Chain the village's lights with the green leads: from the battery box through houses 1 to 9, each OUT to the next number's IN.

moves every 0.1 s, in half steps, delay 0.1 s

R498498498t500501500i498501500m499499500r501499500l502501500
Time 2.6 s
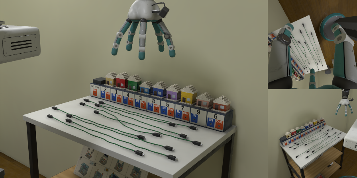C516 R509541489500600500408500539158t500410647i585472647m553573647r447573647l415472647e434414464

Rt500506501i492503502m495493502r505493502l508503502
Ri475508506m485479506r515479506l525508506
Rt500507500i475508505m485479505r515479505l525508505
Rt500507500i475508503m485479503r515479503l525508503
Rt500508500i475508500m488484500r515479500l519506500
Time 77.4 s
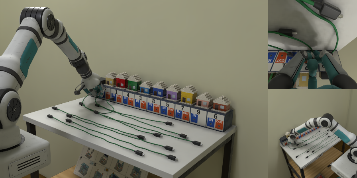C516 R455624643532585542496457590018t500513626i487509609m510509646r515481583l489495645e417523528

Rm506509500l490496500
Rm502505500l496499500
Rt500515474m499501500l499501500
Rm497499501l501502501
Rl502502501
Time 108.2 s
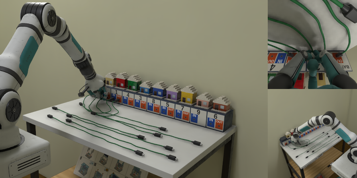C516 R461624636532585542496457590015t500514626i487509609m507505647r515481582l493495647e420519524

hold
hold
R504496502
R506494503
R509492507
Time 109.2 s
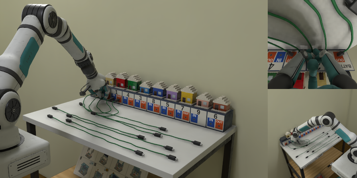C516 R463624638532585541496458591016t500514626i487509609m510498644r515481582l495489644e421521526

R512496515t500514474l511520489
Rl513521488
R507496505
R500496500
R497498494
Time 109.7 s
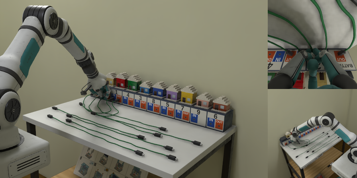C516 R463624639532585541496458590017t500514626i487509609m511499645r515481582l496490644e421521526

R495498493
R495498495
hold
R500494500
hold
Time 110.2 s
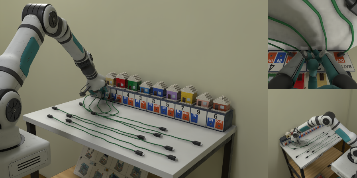C516 R462624637532585542496457590015t500514625i487509609m508504647r515481582l493496645e420520525

Rt500514476m501504499l491497500
Rm506509501l490497501
Rm507508501l490497501
Rt500514475m507509501l490497500
Rt500514474m504507500l496499500
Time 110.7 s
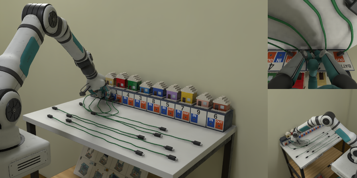C516 R462624638532585542496457590020t500514626i487509609m512510647r515481582l485493646e420520525

Rm499503500l499501501
Rt500514476m496501500
Rm494501500l502502500
Rm497500500
Rl501501500
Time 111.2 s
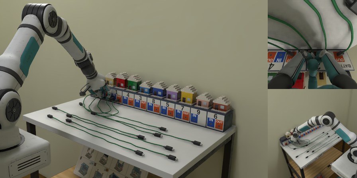C516 R462624638532585542496457590022t500514626i487509609m510515647r515481582l482494646e420520525

Rt500514474
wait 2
R490486483t500514476
R484474468500504500500
R499468444500516500500
R527476424500530500500
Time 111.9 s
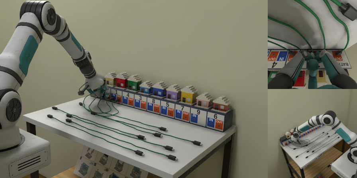C516 R460621635533585542496457590021t500514626i487509609m510515647r515481582l483494646e419517522

R556486411500542500500t500514474
R574494407498550500500
R580498406498554500500
R582500406500556500500t500514476
R584498406500558498500
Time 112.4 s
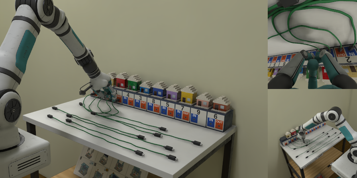C516 R475619612546585526531457585021t500514625i487509609m510515647r515481582l483494646e420510513

R586498405500556498500
R586498407500556500500
R586498405500556500500t500514474
R584498408498556500500
R586498407498556500500
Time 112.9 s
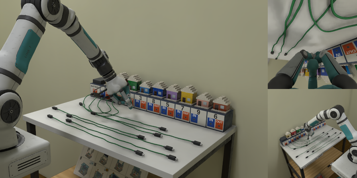C516 R500619583553585498572457554021t500513626i487509609m510515647r515481582l483494646e429509509

R586498407500554500500t500514476
R586498407500554500500
R577498416500548500500
R566500430498542498500
R548498448498530498500t500514474
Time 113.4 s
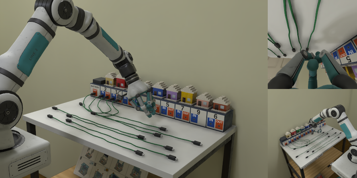C516 R522619560545585474589457515021t500514626i487509609m510515647r515481582l483494646e441513507

R532498464500520500500
R516498480
Rt500514476
hold
R498498500
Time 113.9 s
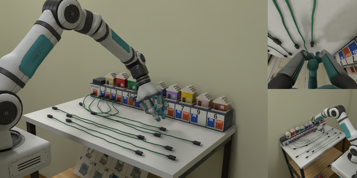C516 R528619553541585468590457504021t500513626i487509609m510515647r515481582l483494646e444515506

hold
Rt500514474
hold
hold
R502520496t500514476
R505540493500498500500
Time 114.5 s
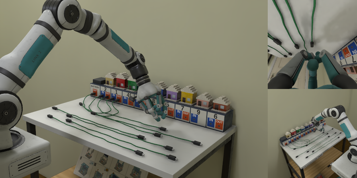C516 R528619553542585468590457504021t500513625i487509609m510515647r515481582l483494646e443515506

R509546491
R511536489
R507520491t500514474
hold
R500498498
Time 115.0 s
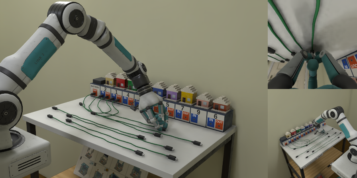C516 R530628551542585468590457505021t500514625i487509609m510515647r515481582l483494646e447518508

Rt500514476
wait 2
Rm491486493l516505493
Rt500514474m488482487l520507487
Rm488483486l520507486
Rm486484485l519508485
Rt500514476m485486486l517511485
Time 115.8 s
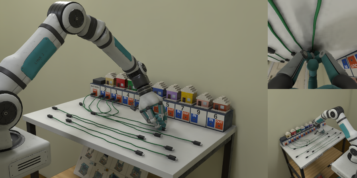C516 R530628551542585468590457505017t500514625i487509609m509507643r515481582l491494643e447518508

Rl517513485
hold
Rl516512486
Rt500514474
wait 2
R500480498500494500500
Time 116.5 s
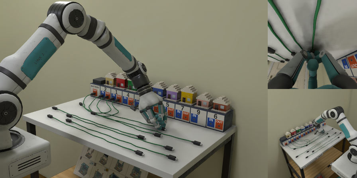C516 R530628551542585468590457505017t500513625i487509609m509507643r515481582l491494642e447518508

R498460498500484500500
R494450503500468500500
R491454511500454500500
R487470530500442500500
R483488546500436500500
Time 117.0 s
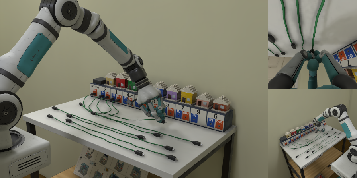C516 R529620553548585478587457524017t500513626i487509609m509507643r515481582l491494642e442511503

R480498555500434500500
R476500557502436500500
R465500562502436500500
R454500570502434498500
R439498578502434498500
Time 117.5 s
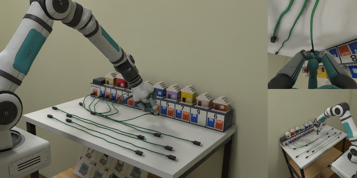C516 R522619571552585512554457573017t500514626i487509609m509507643r515481582l491494642e435506499

R423500582502436498500
R417498584502438498500
R419500582502442498500
R437508578502454500500
R460518569502466500500
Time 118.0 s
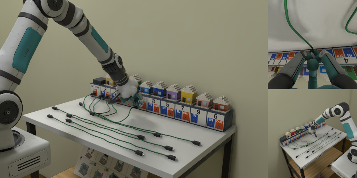C516 R501619594540583539505456589017t500513625i487509609m510506643r515481582l491495642e431506503

R486524552502480500500
R502522536
R506512515
hold
R500498496
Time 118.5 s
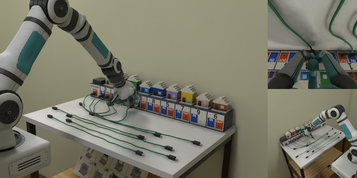C516 R499624605535583544495455589017t500513626i487509609m510506643r515481582l491495642e433511508

hold
hold
hold
R507496505
R514494513500500502500
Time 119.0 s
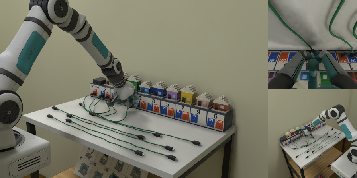C516 R499624605535583544495455589017t500514626i487509609m510506643r515481582l491495642e433511508

R514496513
R511496511
R509496509
R509498509
R509498509
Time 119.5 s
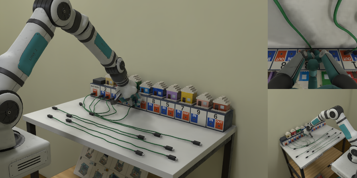C516 R502624609534583544495455589017t500514626i487509609m511505643r515481582l491495642e436513511

R509498509
R509498511
R510500513
R509500511
hold
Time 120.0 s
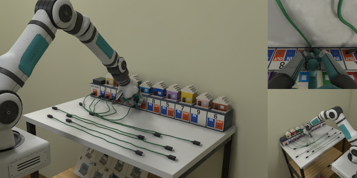C516 R503624611534583544495455589018t500513625i487509609m513502641r515481582l494492640e437515512

R502500504
R498500500
R498500500
hold
hold
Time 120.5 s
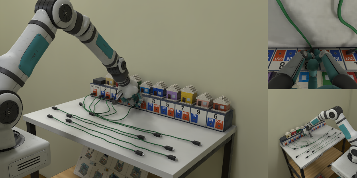C516 R503624610534583544495455589018t500513626i487509609m513502642r515481582l493492640e436515512

Rm496501497l499502498
Rt500515476m505510500l490498500
Rm504510500l489499500
Rm504510500l489498499
Rm502508503l492499503
Rt500514474m498503504l499502504
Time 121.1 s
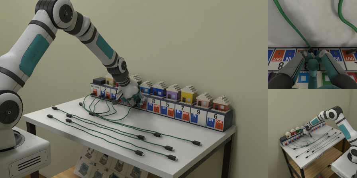C516 R503624611534583544495455589022t500514626i487509609m516512641r515481582l483491640e436515512

Rm495499503r497502511l505504502
Rm495499503l505504502
Rt500514476l501502503
Rm498500501
hold
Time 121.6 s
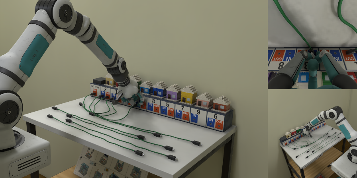C516 R503624611534583544495455589022t500514626i487509609m512515646r515481582l483494645e436515512

Rl500500501
R500498496t500514474
R496500486496500502500
R491500477494500503500
R487500473496500502500t500514476
R485502478
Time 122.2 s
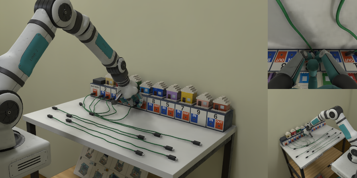C516 R502624608533585542496457590021t500514625i487509608m511515646r515481582l482494647e436514511

R490502485
hold
Rt500514474
hold
Rm493491499l510503499
Rt500514476m492490498l512504497
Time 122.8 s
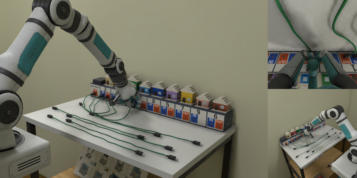C516 R500625606533585542496457590020t500514625i487509608m510513647r515481582l484495647e435512510

Rm492489496l514505496
Rm492489494l512504495
Rm489488491l516506491
Rt500514475m489489492l518507489
Rt500515474l519509486
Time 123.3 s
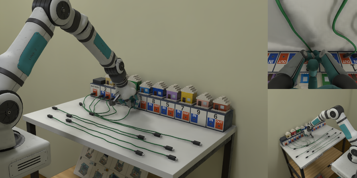C516 R500625606533585542496457590015t500513626i487509608m507505646r515481582l493496646e435512510

Rl519511485
Rt500514476l519512485
hold
hold
R500496502
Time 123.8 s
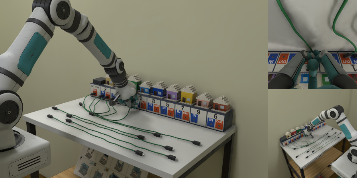C516 R500625606533585542496457590016t500514626i487509608m508505647r515481582l494498646e435512510

R501494506
R503494510
R508494513
R512494515l502505497
R514494516l501510495
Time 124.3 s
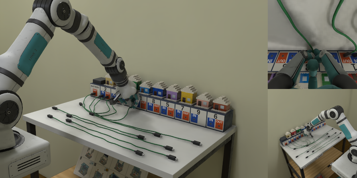C516 R501624607532585541496458591017t500514626i487509608m512501646r515481582l498493644e435513511

R514492518l499516495
R514492518l503518493
R514492518t500514474l507519492
Rl510520492
R505496505
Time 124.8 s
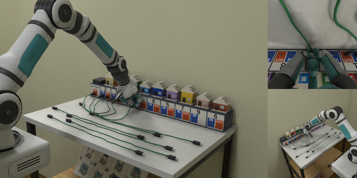C516 R502624609532586541496458591017t500514625i487509608m512497644r515481582l498489642e436515512

R500496498
R495498495
R495498493
R495498495
hold
